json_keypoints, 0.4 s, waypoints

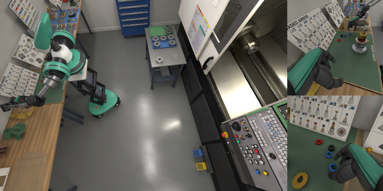R 490 -227 55, -5 50 -87, 100 8 -1, 22, tips 15 21 124, 15 73 125, 7 43 74, -10 40 66, -21 39 60. L 497 273 202, -41 -28 -87, -57 82 1, 35, tips 15 -13 125, 15 -81 125, 7 -44 74, -10 -41 66, -21 -39 60. Base. Camera -684 943 1361, -4 -43 -90, -99 13 -2
{"right": {"points": [495.4, -286.4, 159.3, 468.9, -228.1, 55.6, 511.0, -224.9, 55.2], "thumb": [14.9, 20.7, 124.4], "index": [15.3, 72.7, 125.4], "middle": [6.6, 43.1, 74.1], "ring": [-9.9, 40.1, 65.9], "little": [-21.3, 39.3, 59.6]}, "left": {"points": [546.5, 306.0, 305.8, 481.4, 295.1, 202.0, 512.5, 250.3, 201.5], "thumb": [15.5, -12.7, 124.5], "index": [15.2, -80.6, 125.4], "middle": [6.7, -43.9, 73.9], "ring": [-9.8, -40.6, 65.9], "little": [-21.0, -38.8, 59.9]}, "base": [0.0, 0.0, 0.000]}

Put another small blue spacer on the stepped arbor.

{"right": {"points": [504.7, -285.5, 121.1, 478.6, -226.2, 17.9, 520.7, -222.6, 17.9], "thumb": [14.8, 20.8, 124.4], "index": [15.3, 72.6, 125.4], "middle": [6.6, 43.3, 73.6], "ring": [-9.9, 40.4, 66.2], "little": [-21.0, 39.4, 59.6]}, "left": {"points": [546.5, 305.9, 305.7, 481.4, 294.9, 201.9, 512.4, 250.3, 201.4], "thumb": [15.5, -12.9, 124.5], "index": [15.0, -80.9, 125.4], "middle": [6.7, -43.9, 74.0], "ring": [-9.9, -40.6, 65.9], "little": [-20.8, -38.7, 60.0]}}
